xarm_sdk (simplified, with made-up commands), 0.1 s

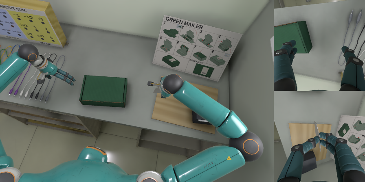R 478 -309 1044, 38 -1 -93, 92 -8 38, 0, tips 0 -7 145, 12 6 146, -12 7 146. L 540 209 993, 2 -21 -98, 26 95 -19, 125, tips 0 72 146, 12 -70 147, -12 -70 147. Base. Camera 84 -167 1855, 42 -2 -91, 1 -100 3
right.set_servo_cartesian([477.7, -309.3, 1043.7, 157.8, -1.1, 85.3])
right.set_gripper_position(0)
right.move_thumb(0.0, -6.8, 145.0)
right.move_index(11.5, 6.3, 146.4)
right.move_middle(-11.5, 6.8, 146.3)
left.set_servo_cartesian([539.8, 208.9, 992.9, -168.8, 4.1, 165.4])
left.set_gripper_position(841)
left.move_thumb(0.0, 71.5, 145.8)
left.move_index(11.5, -70.4, 146.7)
left.move_middle(-11.5, -70.4, 146.7)
base.move(0.0, 0.0, 0.0)

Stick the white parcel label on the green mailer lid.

right.set_servo_cartesian([490.1, -259.0, 1042.4, 158.2, -1.2, 85.2])
right.move_thumb(0.0, -0.3, 141.9)
right.move_index(11.5, 0.3, 144.0)
right.move_middle(-11.5, 1.3, 144.2)
left.set_servo_cartesian([539.8, 209.0, 992.7, -168.8, 4.1, 165.4])
left.set_gripper_position(838)
left.move_thumb(0.0, 71.2, 145.6)
left.move_index(11.5, -69.8, 146.6)
left.move_middle(-11.5, -69.8, 146.5)
base.move(0.1, 0.0, 0.0)
